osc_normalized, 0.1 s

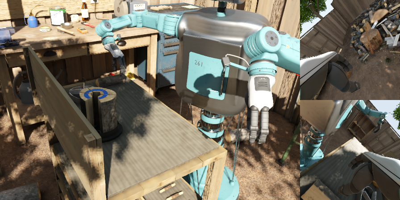R 280 -420 102, 3 4 -100, 28 96 5, 68, tips 15 5 125, 21 87 126, 4 88 126. L 586 351 244, 3 8 -100, -87 -48 -7, 47, tips 16 -15 125, 21 -78 126, 4 -78 126. Base. Camera 1174 482 620, -69 -54 -48, -62 78 2

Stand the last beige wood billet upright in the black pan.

[-0.085, -0.067, -0.031, 0.002, 0.006, -0.020, -0.41, 0.000, 0.000, 0.000, 0.000, 0.000, 0.000, 0.000, 0.000, 0.000, 0.000, 0.000, 0.000, 0.000, 0.000, 0.000, 0.01, 0.000, 0.000, 0.000, 0.000, 0.000, 0.000, 0.000, 0.000, 0.000, 0.000, 0.000, 0.000]
